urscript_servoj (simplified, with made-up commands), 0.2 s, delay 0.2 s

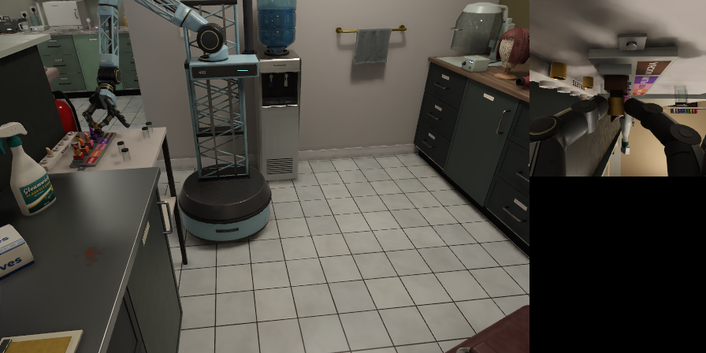R joints 96 52 31 122 -73 -31 -86, 475 -519 927, 84 -10 -54, 13 99 2, 17, tips 0 -23 176, 30 120 161, 0 17 178, -30 120 161. Torso joints 562. Base. Camera 2019 53 1486, -86 9 -50, 12 99 -2
servoj([1.6818, 0.8999, 0.5466, 2.1377, -1.2734, -0.5471, -1.4972])
rq_move(226)
set_thumb([0.000, -0.023, 0.176])
set_index([0.030, 0.120, 0.161])
set_middle([0.000, 0.017, 0.178])
set_ring([-0.030, 0.120, 0.161])
set_torso([0.562])
set_base([0.000, 0.000, 0.0000])

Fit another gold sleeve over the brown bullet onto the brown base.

servoj([1.6824, 0.8972, 0.5476, 2.1385, -1.2752, -0.5463, -1.4941])
rq_move(222)
set_thumb([0.000, -0.024, 0.176])
set_index([0.030, 0.121, 0.161])
set_middle([0.000, 0.019, 0.178])
set_ring([-0.030, 0.121, 0.161])
set_base([0.000, 0.000, -0.0001])
